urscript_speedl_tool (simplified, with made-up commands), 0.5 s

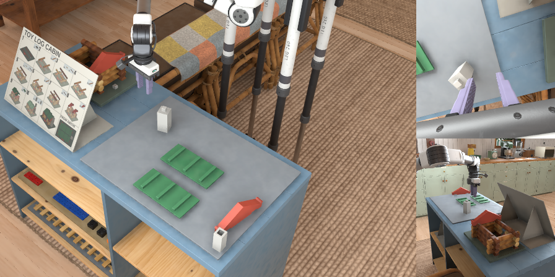R -169 1185 1461, 0 100 1, -72 0 69, 37. Base. Camera 1360, 3 70 71, 100 -5 0

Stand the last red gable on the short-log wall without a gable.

speedl(in_tool([0.006, -0.239, 0.028, -0.01, -0.01, 0.07]), a=5)
rq_move(168)
set_base([0.000, 0.000, 0.000])
